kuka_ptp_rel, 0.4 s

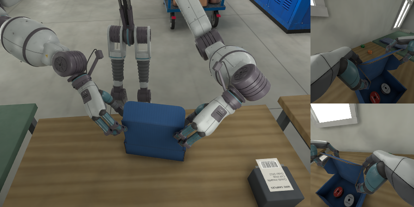R joints 87 30 -97 96 49 -32 89, 720 131 990, -11 60 -79, 99 16 -1, 48, tips 20 23 153, 30 96 154, 6 88 154. L joints 42 32 -1 77 73 -85 -7, 739 344 989, -21 -56 -80, -94 34 1, 45, tips 20 -23 154, 30 -90 155, 6 -87 155. Torso joints 553. Base. Camera 1181 303 1542, -71 -8 -70, -10 99 -1

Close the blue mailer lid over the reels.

R: PTP_REL {A1 -0.07, A2 -0.62, A3 0.03, A4 -1.41, A5 1.48, A6 1.12, A7 -0.93}
R: GRIP(31.0)
R: SET_thumb({thumb_x 0.1, thumb_y 7.4, thumb_z -1.2})
R: SET_index({index_x -0.1, index_y -5.9, index_z -0.5})
R: SET_middle({middle_x 0.0, middle_y -3.1, middle_z 0.1})
L: PTP_REL {A1 0.62, A2 -0.56, A3 -0.08, A4 -1.19, A5 0.32, A6 0.04, A7 -0.16}
L: GRIP(26.1)
L: SET_thumb({thumb_x 0.8, thumb_y -12.4, thumb_z -2.7})
L: SET_index({index_x -0.3, index_y 9.4, index_z -1.8})
L: SET_middle({middle_x 0.0, middle_y 5.1, middle_z -1.5})
